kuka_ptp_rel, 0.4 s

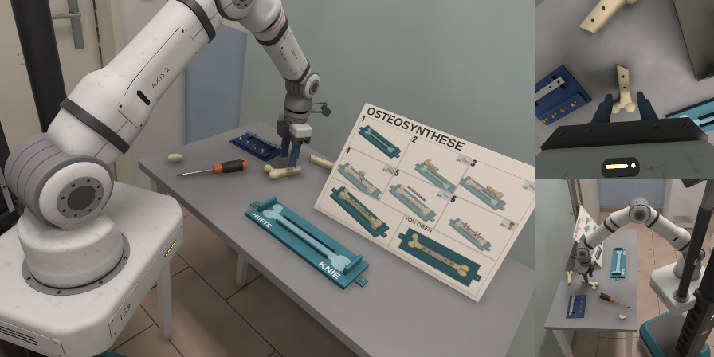R joints -65 45 88 0 47 25, 315 548 62, 0 0 -100, 64 -77 0, 43. Torso joints 544. Base. Camera 434 -363 596, -15 82 -56, 96 26 12

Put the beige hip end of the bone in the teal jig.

PTP_REL {A1 0.01, A2 0.71, A3 -0.07, A4 0.01, A5 -0.61, A6 -0.02}
